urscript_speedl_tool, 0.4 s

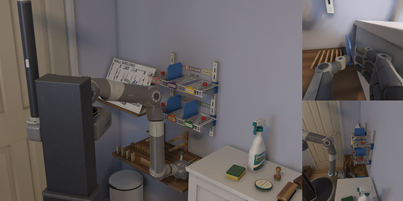R 264 1065 1850, 84 21 49, 50 0 -86, 14, tips 0 -20 176, 30 18 178, 0 18 178, -30 18 178. Base. Camera 1131, 0 34 94, 100 0 0

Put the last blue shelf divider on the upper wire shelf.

speedl(in_tool([0.016, -0.018, 0.066, 0.00, 0.00, 0.00]), a=5)
rq_move(230)
set_thumb([0.000, 0.000, 0.000])
set_index([0.000, 0.000, 0.000])
set_middle([0.000, 0.000, 0.000])
set_ring([0.000, 0.000, 0.000])
set_base([0.000, 0.000, 0.000])
